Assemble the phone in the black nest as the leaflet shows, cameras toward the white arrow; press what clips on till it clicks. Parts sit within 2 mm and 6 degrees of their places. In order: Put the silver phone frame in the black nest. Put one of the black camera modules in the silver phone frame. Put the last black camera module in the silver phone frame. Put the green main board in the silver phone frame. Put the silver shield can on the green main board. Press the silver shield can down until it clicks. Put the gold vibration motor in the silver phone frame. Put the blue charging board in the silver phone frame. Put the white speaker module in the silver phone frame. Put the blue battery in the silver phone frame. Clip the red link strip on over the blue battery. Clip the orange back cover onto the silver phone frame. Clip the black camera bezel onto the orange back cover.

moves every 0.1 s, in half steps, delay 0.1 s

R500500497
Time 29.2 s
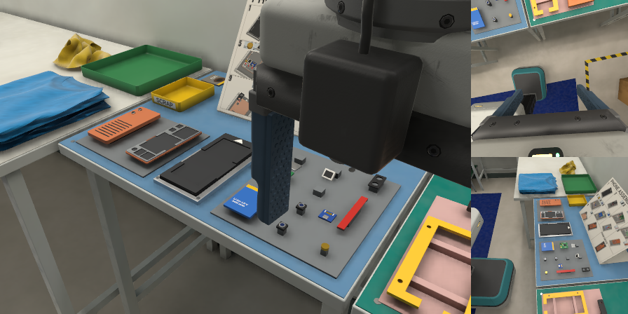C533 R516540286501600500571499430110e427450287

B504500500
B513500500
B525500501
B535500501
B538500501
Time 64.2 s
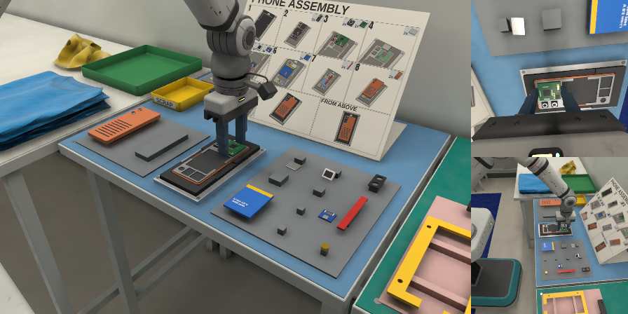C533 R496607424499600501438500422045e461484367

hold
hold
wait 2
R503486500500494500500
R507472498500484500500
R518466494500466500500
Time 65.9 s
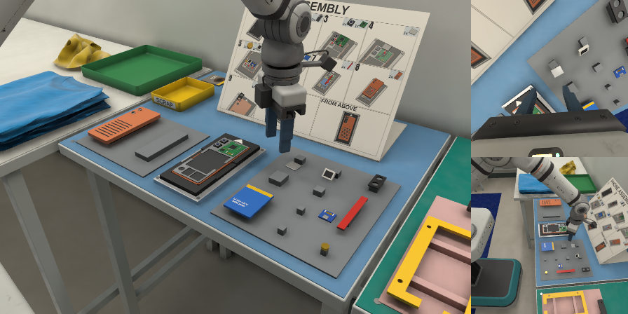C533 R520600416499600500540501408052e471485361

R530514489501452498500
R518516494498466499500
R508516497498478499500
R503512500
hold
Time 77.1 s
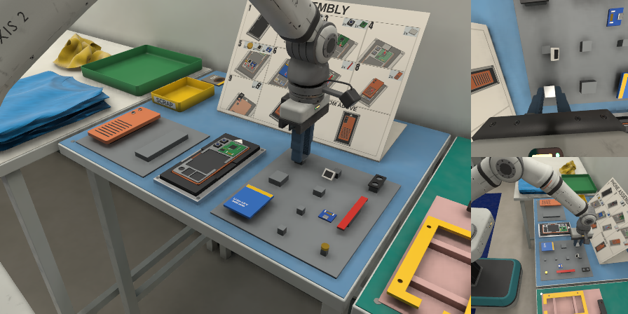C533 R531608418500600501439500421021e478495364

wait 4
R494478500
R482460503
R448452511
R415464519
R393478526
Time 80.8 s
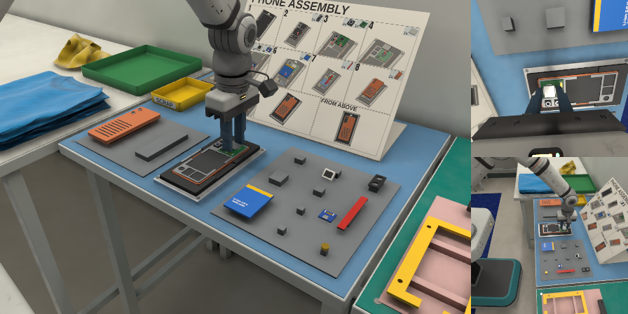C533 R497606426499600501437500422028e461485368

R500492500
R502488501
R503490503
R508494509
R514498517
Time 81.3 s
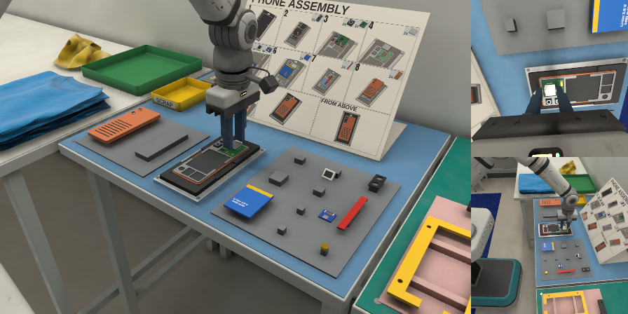C533 R498604427499600501437500422028e461484368

R516502519
R511506512
R505508504
R502508501
R500508500
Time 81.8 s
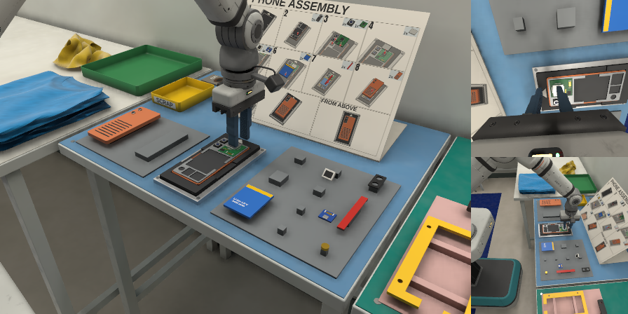C533 R500606430499600501437500422028e462487369

hold
R500502500
R500494500
R500492500
R498492499
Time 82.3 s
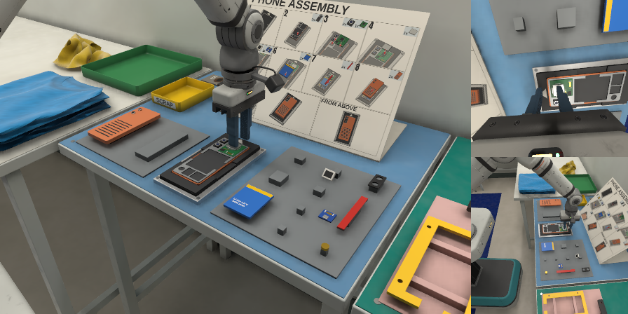C533 R500605430499600501437500422028e462487369

hold
hold
hold
R506484487500500500496
R512470471
R527464438
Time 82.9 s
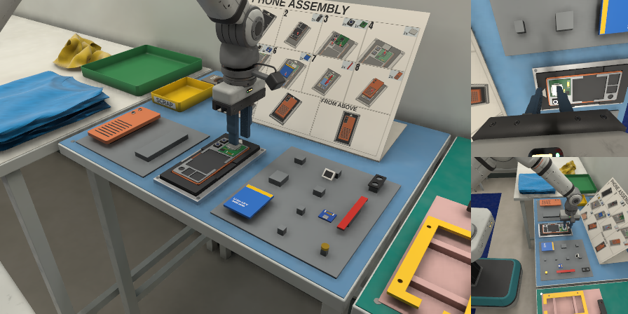C533 R501603428499600501437500422026e462486368

R539472412
R550482390
R552488378498498499500
R554492373
R554494373
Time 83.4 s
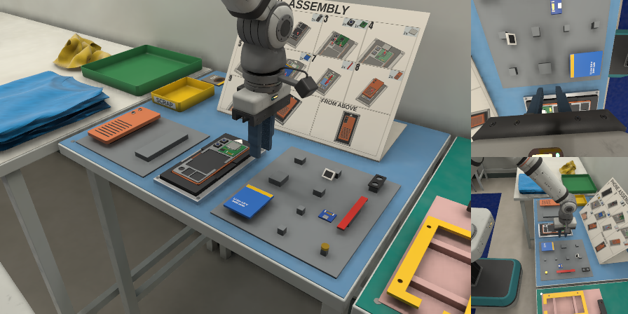C533 R511597403499600501438500422024e465476355

R554500373
R554504373
R553508377
R552510384498498499500
R545516399
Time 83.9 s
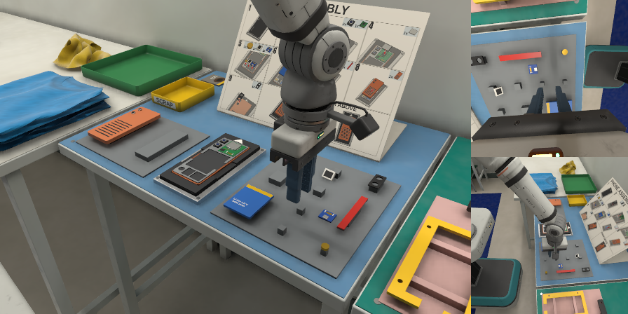C533 R525598372499600501438500421024e472471339

R536520418
R524524444
R515526468
R505518485
hold
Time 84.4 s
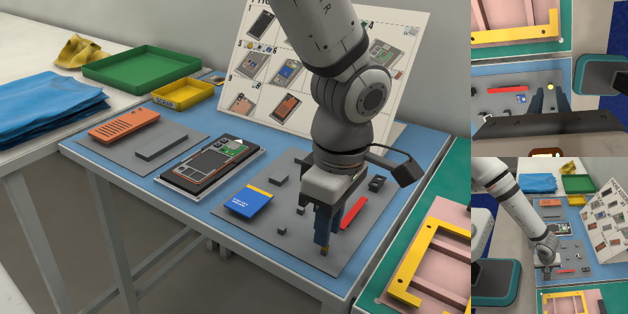C533 R532604356500600500439500421024e479472331

hold
hold
hold
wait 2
R500508500
R501516498
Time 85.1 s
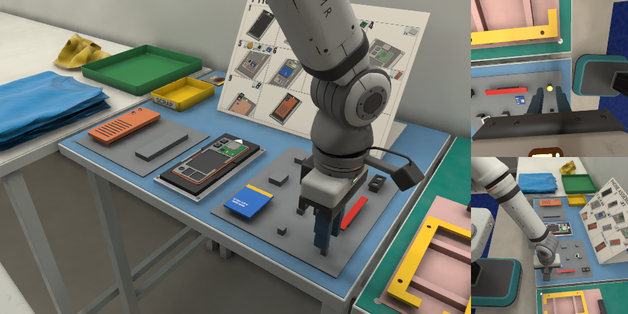C533 R532604356500600500439500421024e479473331

R501518498
R500512500
R499508502
hold
R500502500
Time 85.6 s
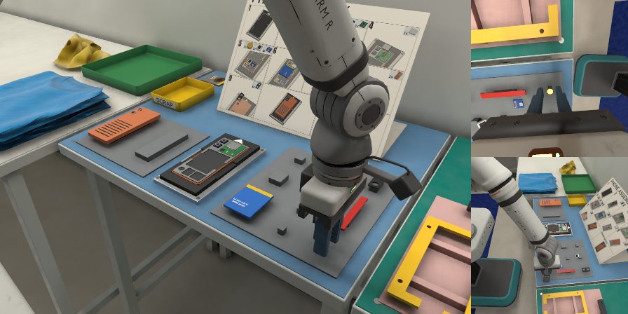C533 R532607356500600500439500421024e481474332

hold
hold
hold
hold
R500500500500500500483
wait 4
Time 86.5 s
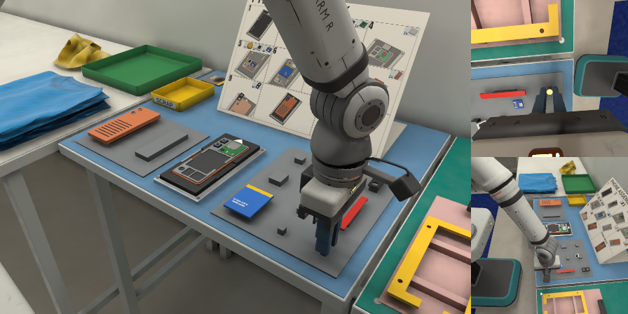C533 R532608356500600500439500421011e481475332

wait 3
R493480505
R483462514
R456456536
R431466559
R409476578
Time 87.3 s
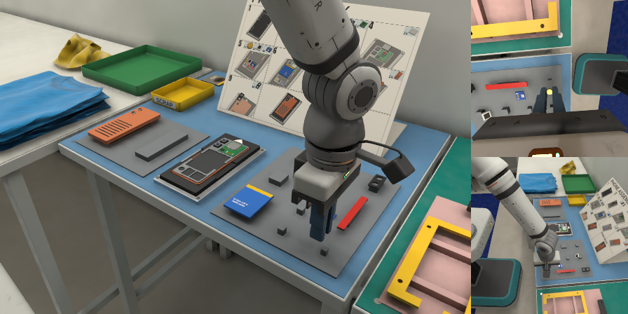C533 R528602359500600500439500421010e476471332

R399482587
R395488589
R395494589
R395500589
R395502589
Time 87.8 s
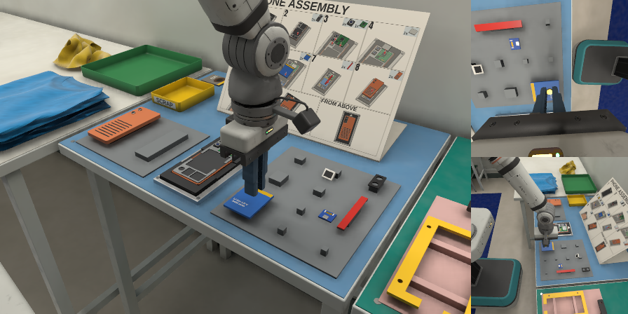C533 R501598382501600500439500421010e459466344

R397508588
R403512582
R415518572
R431520559
R455524540
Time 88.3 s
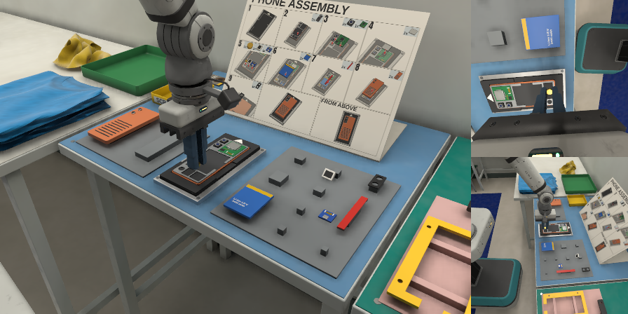C533 R479600401500600500439500421010e450467353

R475528523
R489520509
hold
hold
hold
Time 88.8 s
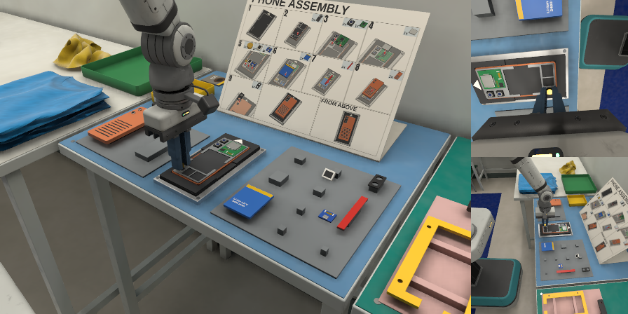C533 R472605407500600500439500421010e448470359

hold
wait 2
R500502500
R500506503
R500508503
R500508500502500501500
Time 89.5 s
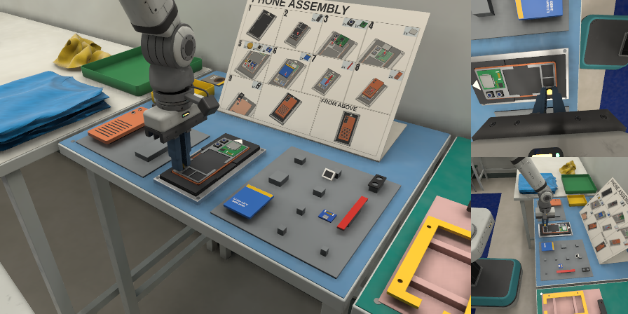C533 R472606407500600500439500421010e448471359

R500508500
R500508500
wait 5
R500502500500500500514
R500500500500500500508
hold
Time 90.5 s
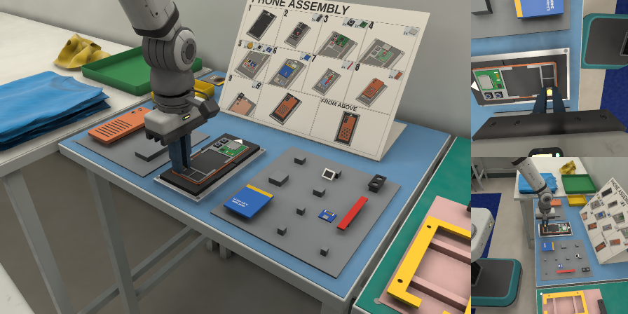C533 R472607407500600501439501421010e449471360

hold
hold
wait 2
R505482497500500500516
R516464490
R545456478
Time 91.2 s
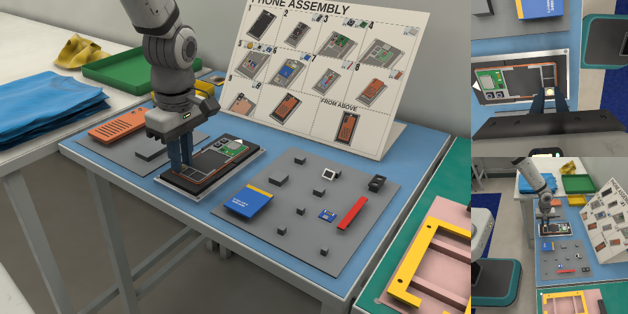C533 R473605407499600501439500421018e448471359

R573466465
R599476456
R610482449
R616488444
R618494446
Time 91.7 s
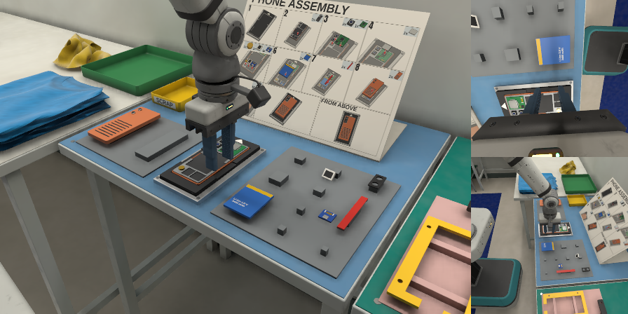C533 R494597397499600501439501421034e456468350

R618500446
R616504444498502499500
R612508446
R606512451
R588516459
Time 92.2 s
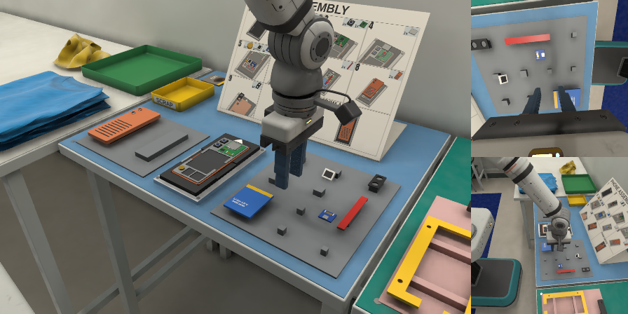C533 R523598383499600501438500422034e470472343

R571520466
R548524478
R527526487
R510518495
hold
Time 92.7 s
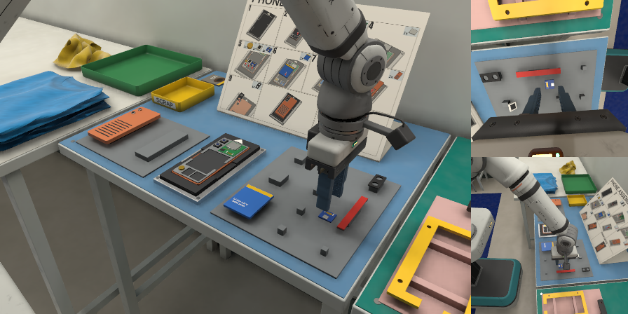C533 R537604376499600500438500422034e481479341

R500500500
hold
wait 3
R500512500
R500524500
R500530500
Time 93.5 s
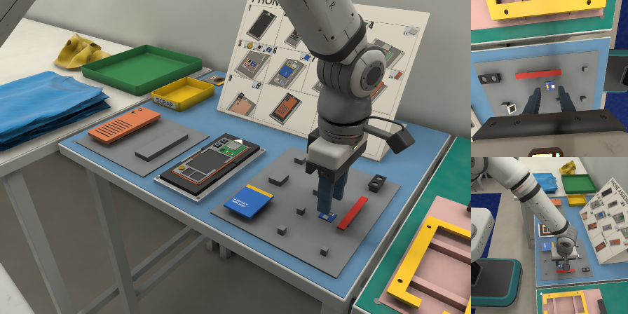C533 R537605376500600500438500422034e482480342

R500524500
R500516500
R500512500
R500508500
R500506500
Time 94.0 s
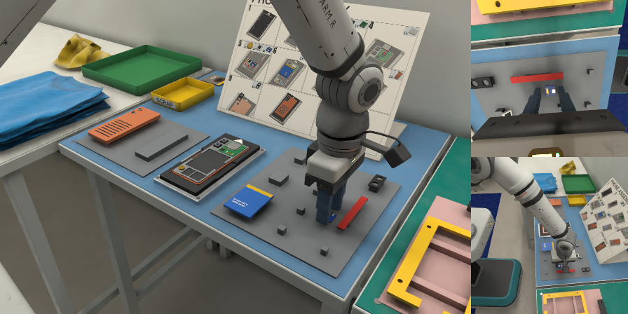C533 R537611377500600500438500422034e484483343

hold
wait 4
R498500499500500500483
hold
hold
hold
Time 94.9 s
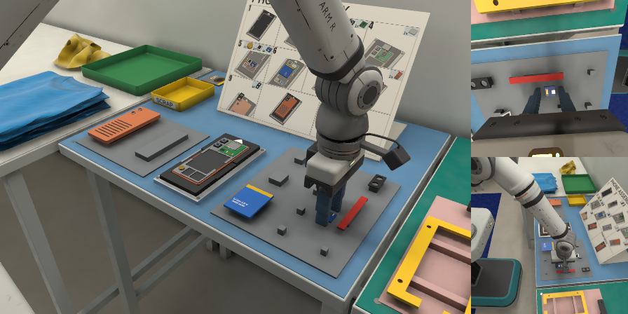C533 R537611376500600500438500422033e484483343

hold
hold
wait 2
R500476500
R495452503
R463442516
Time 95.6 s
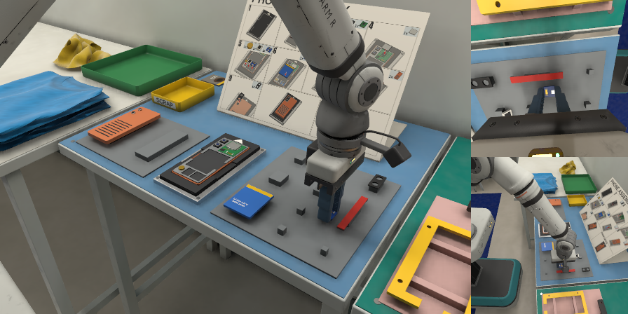C533 R537608377500600500438500422021e484483343

R427450530
R396462545500498500500
R380474550
R372488554
R372496554
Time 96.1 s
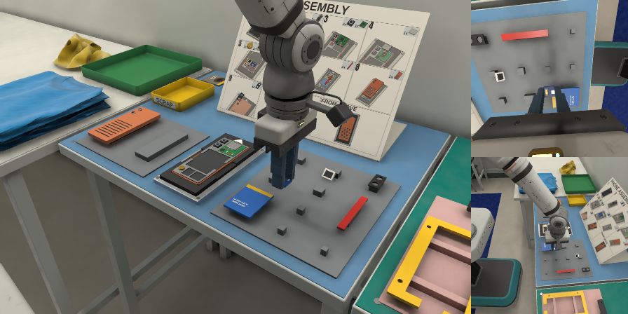C533 R512598387500600501439501421021e466470345

R375504553
R383510550
R400516543
R417522535
R444528523500500503500
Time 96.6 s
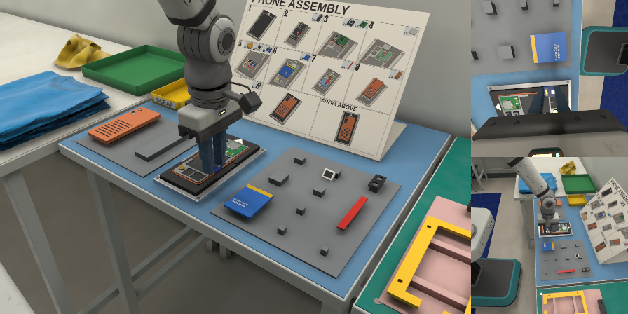C533 R486601398500600501439501421021e455468351

R467530514
R488520505
hold
hold
hold
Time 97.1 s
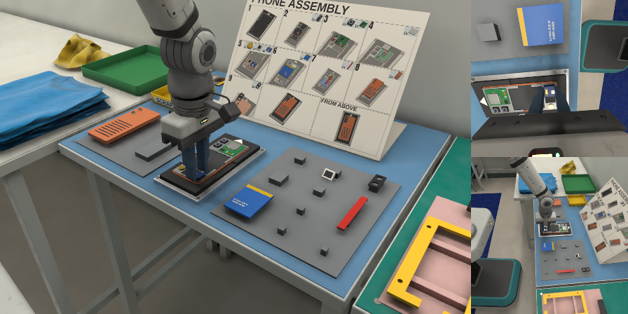C533 R480605401499600501439500421021e453470356

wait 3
R500502500
R500506500
R500508500
R500506500
R500504500
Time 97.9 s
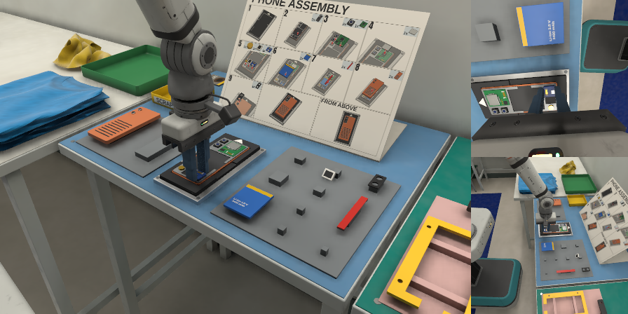C533 R480607401499600501439500421021e453471356

hold
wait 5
R500500500500500500515
R500500500500500500507
hold
hold
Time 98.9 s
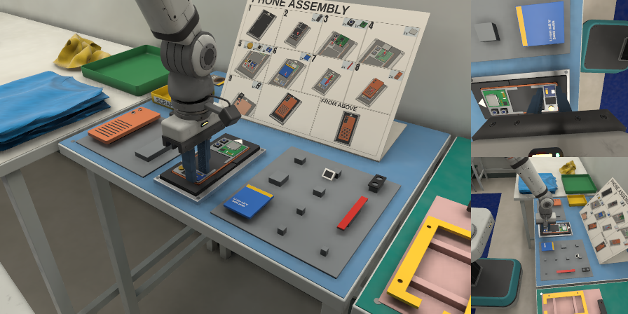C533 R480607401499600501439500421028e453471356

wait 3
R500488500502504504506
R500476500503508505500
R507470501508516512500
R514476502511522518500
R527480502514528523500
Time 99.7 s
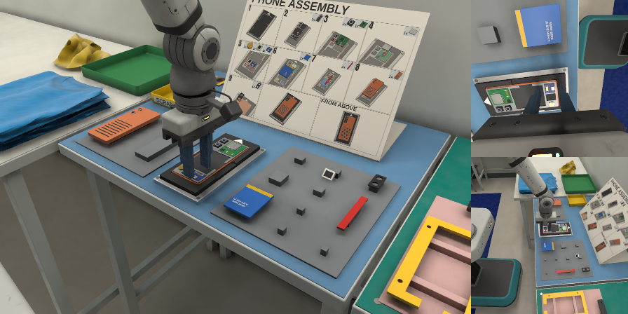C533 R481603401495600503434499425034e453469354

R534484503517532523500
R541484504520534523500
R547488504521534521500
R550490503521534518500
R551492502521536515500
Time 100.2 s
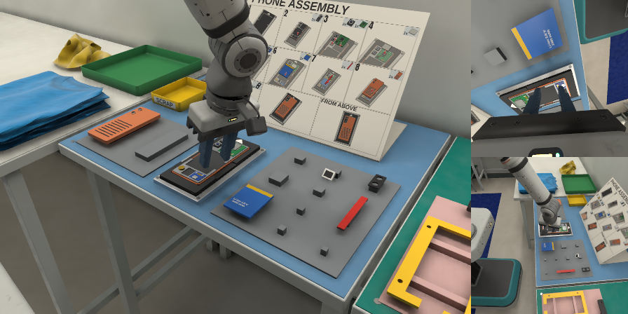C533 R490599401480595522417495445034e462469347

R553492503524536512500
R556492503523536510500
R558494503523538507500
R560496504523540507500
R561498503522540505500
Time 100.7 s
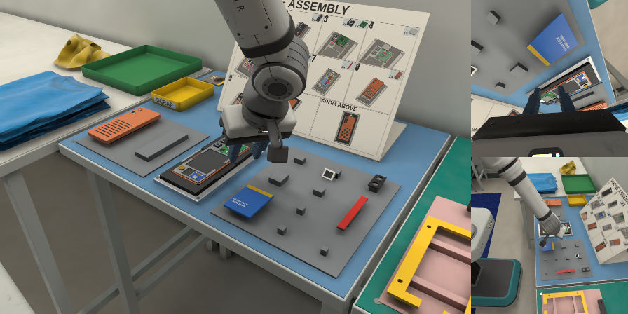C533 R503597402481587546404494472034e471471342

R562498501521540503500
R561498500520542499500
R561500500518544497500
R561502500517544496500
R562504498515544495500
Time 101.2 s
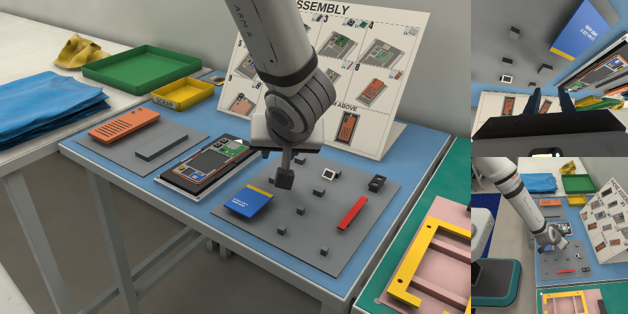C533 R519597402500576565400494507034e477474338

R561508497512546495500
R559508496511546494500
R554510496508544494500
R548514494505542494500
R536516494502538494500
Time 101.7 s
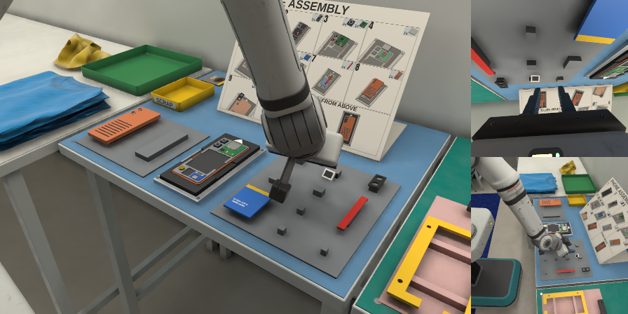C533 R535599401531568566411496546034e480477340

R525516495502532494500
R515516497501524496500
R508516497501516498500
R504510498500508500500
R500504500500504500500
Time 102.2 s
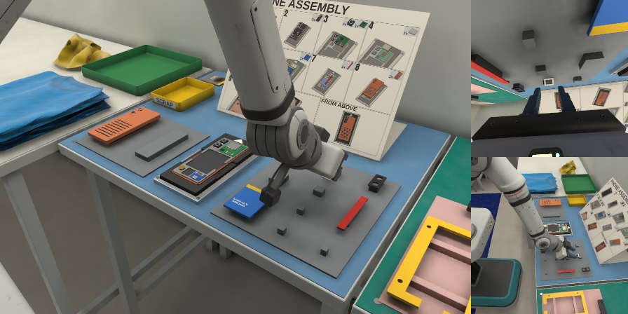C533 R540603400546566559423497564034e480480344

hold
hold
hold
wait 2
R506508505
R511518512
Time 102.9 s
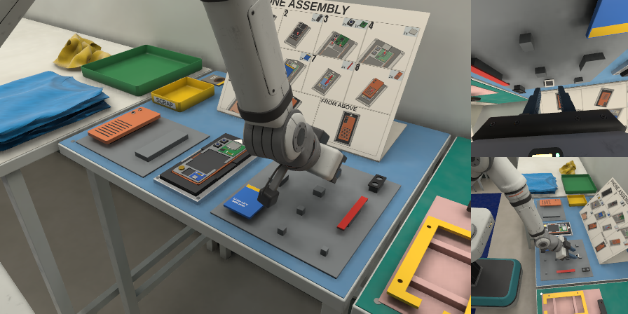C533 R540604400547566558424497565034e480480345

R511524515
R511518515
R508510509
R506506508
R505504504
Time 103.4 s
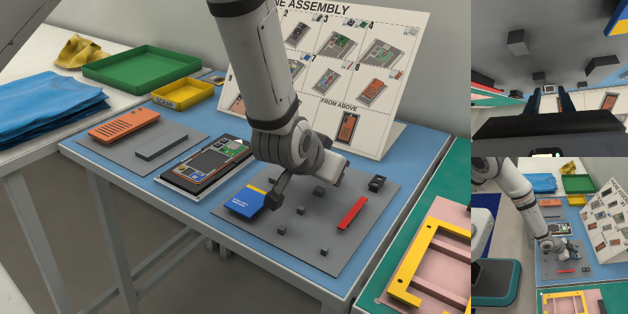C533 R542608404547566558424497565034e483485347

R503504503
hold
hold
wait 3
R498500499498500499481
hold
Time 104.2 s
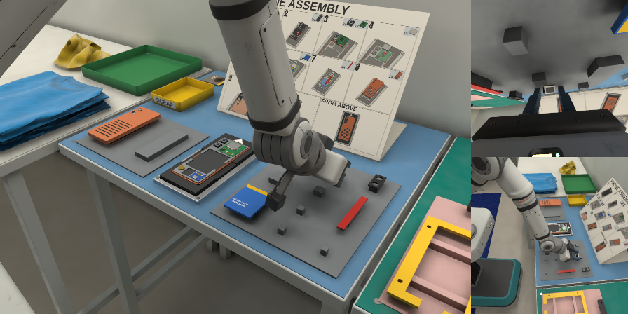C533 R543609404547566558424497565034e483486348

hold
hold
hold
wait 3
R500478500502498501500
R499458502502494501500
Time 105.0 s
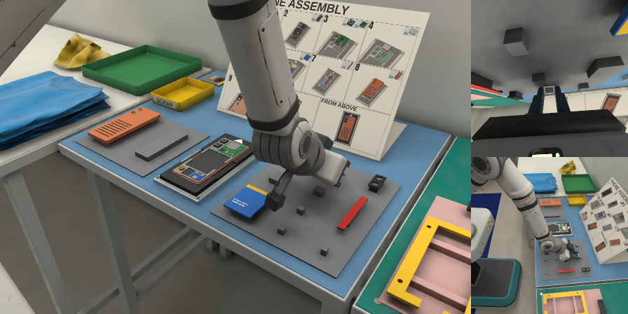C533 R543609404548566558424498565021e483485348

R489452504502482501500
R475462505500468503500
R459474507499458507500
R447478507498454509500
R437482506496452507500
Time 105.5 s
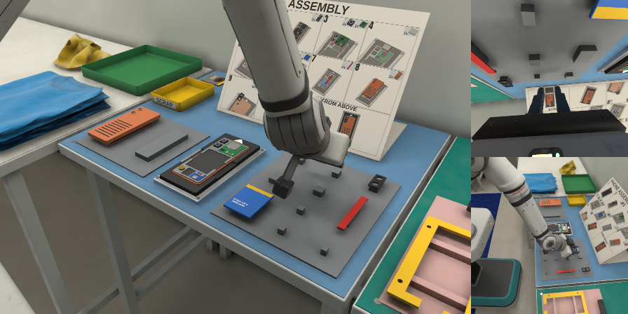C533 R537599405531567567411496546021e480479342

R432486505493450508500
R428492504489452506500
R428494504486452507500
R425496501485454505500
R426498500483454504500
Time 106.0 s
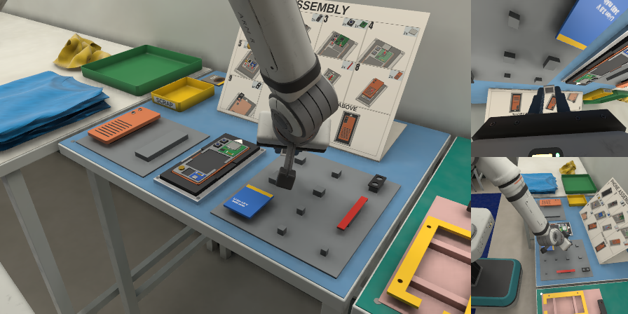C533 R520597406499574567401493507021e478476339

R426498500480456501500
R429500500479456500500
R429502497477458496500
R430504495475460495500
R432504497475462492500
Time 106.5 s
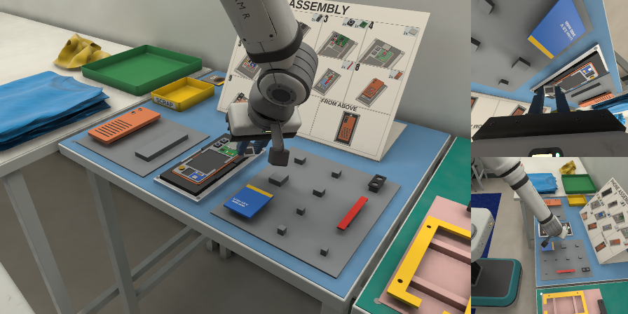C533 R502597406478585549404491472021e472473343

R434506496477462490500
R437508496476462488500
R439508495475464483500
R443510496476466479500
R446512496477466478500
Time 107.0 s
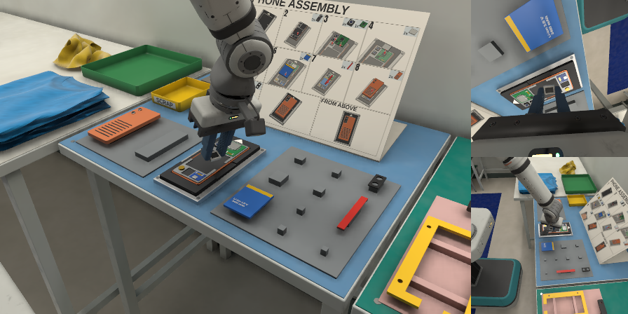C533 R486598405477595522417492445021e462470349

R453514496480468477500
R460514497483470477500
R472516499487474478500
R480516499489478480500
R490516499492484485500
